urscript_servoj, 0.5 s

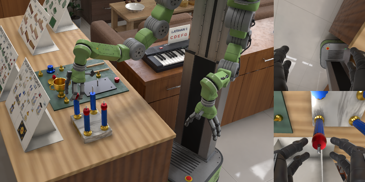R joints 14 21 25 66 136 121 54, 631 -347 943, 24 -10 -96, 35 94 -1, 47, tips 18 -32 147, 18 32 147, -18 31 146, -18 -31 146. L joints 10 -34 61 87 119 149 -161, 384 252 908, 0 0 -100, 0 -100 0, 126, tips 18 74 147, 18 -74 147, -18 -74 147, -18 74 147. Torso joints 760. Base. Camera 1532 731 1956, -65 -49 -58, -63 78 4
servoj([0.2465, 0.3721, 0.4437, 1.1572, 2.3757, 2.1117, 0.9451]) # right
rq_move(159) # right
set_thumb([0.018, -0.032, 0.147]) # right
set_index([0.018, 0.032, 0.147]) # right
set_middle([-0.018, 0.031, 0.146]) # right
set_ring([-0.018, -0.031, 0.146]) # right
servoj([0.1789, -0.6013, 1.0615, 1.5154, 2.0745, 2.6038, -2.8169]) # left
rq_move(0) # left
set_thumb([0.018, 0.074, 0.147]) # left
set_index([0.018, -0.074, 0.147]) # left
set_middle([-0.018, -0.074, 0.147]) # left
set_ring([-0.018, 0.074, 0.147]) # left
set_torso([0.760])
set_base([0.000, 0.000, 0.0000])

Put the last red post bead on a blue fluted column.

servoj([0.3300, 0.2314, 0.6546, 1.2472, 2.2345, 2.3874, 0.6185]) # right
rq_move(161) # right
set_thumb([0.018, -0.031, 0.147]) # right
set_index([0.018, 0.031, 0.147]) # right
servoj([0.1770, -0.6001, 1.0619, 1.5137, 2.0733, 2.6046, -2.8158]) # left
set_base([0.000, 0.000, 0.0001])
